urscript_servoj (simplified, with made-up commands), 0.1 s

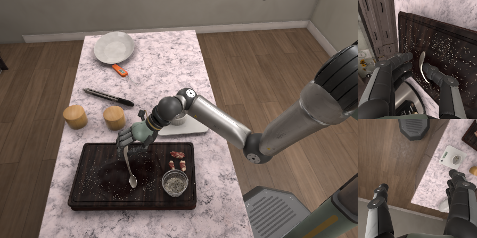R joints 148 0 -119 84 -70 61 79, 485 21 518, 0 0 -100, 0 100 0, 126, tips 0 -75 145, 23 74 147, 0 74 147, -23 74 147. L joints 11 8 25 99 74 -59 -37, 434 653 118, 17 68 -71, -29 -65 -70, 21, tips 0 20 145, 23 -18 147, 0 -19 147, -23 -18 147. Torso joints 924. Camera -70 757 869, 54 -35 -77, -54 -84 1
right: servoj([2.5824, -0.0015, -2.0836, 1.4630, -1.2207, 1.0559, 1.3830])
right: rq_move(0)
right: set_thumb([0.000, -0.075, 0.145])
right: set_index([0.023, 0.074, 0.147])
right: set_middle([0.000, 0.074, 0.147])
right: set_ring([-0.023, 0.074, 0.147])
left: servoj([0.1893, 0.1452, 0.4423, 1.7319, 1.2930, -1.0219, -0.6478])
left: rq_move(212)
left: set_thumb([0.000, 0.020, 0.145])
left: set_index([0.023, -0.018, 0.147])
left: set_middle([0.000, -0.019, 0.147])
left: set_ring([-0.023, -0.018, 0.147])
set_torso([0.924])

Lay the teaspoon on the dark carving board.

right: servoj([2.5827, -0.0017, -2.0847, 1.4619, -1.2206, 1.0568, 1.3817])
left: servoj([0.2629, 0.1260, 0.4588, 1.7789, 1.4429, -1.0010, -0.8631])
left: rq_move(169)
left: set_thumb([0.000, 0.032, 0.145])
left: set_index([0.023, -0.030, 0.147])
left: set_middle([0.000, -0.030, 0.147])
left: set_ring([-0.023, -0.030, 0.147])
